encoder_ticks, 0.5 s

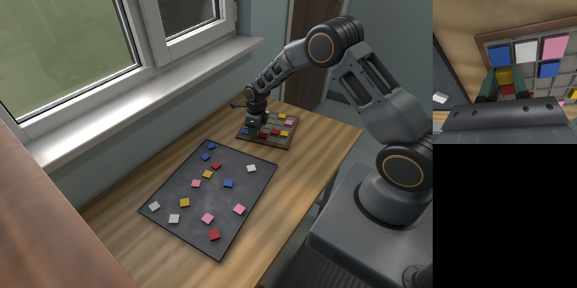R joints 13 46 93 3 38 -31, 554 -106 35, 5 2 -100, 29 -96 0, 29. Torso joints 479. Base. Camera 106 545 689, 54 -51 -67, -75 -66 -9
2193,2571,3109,2077,2484,1692,29,479,0,0,2048

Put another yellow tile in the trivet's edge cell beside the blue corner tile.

2193,2574,3107,2077,2485,1693,44,479,0,0,2048
